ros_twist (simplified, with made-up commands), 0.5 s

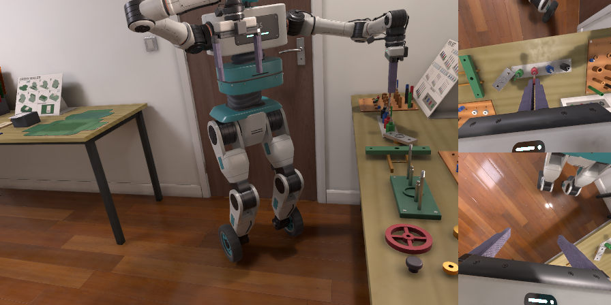R 388 -209 1076, 0 0 -100, 0 100 0, 128. L 462 397 905, 0 0 -100, -75 66 0, 4. Base. Camera 1389 -687 1264, -86 34 -39, 42 90 -13

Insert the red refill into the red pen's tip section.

right_twist: {linear: {x: 0.000, y: 0.000, z: 0.000}, angular: {x: 0.00, y: 0.00, z: 0.00}}
right_gripper: {position: 0.128}
left_twist: {linear: {x: -0.001, y: 0.002, z: -0.023}, angular: {x: 0.00, y: 0.00, z: 0.18}}
left_gripper: {position: 0.000}
cmd_vel: {linear: {x: 0.000, y: 0.000}, angular: {z: 0.000}}
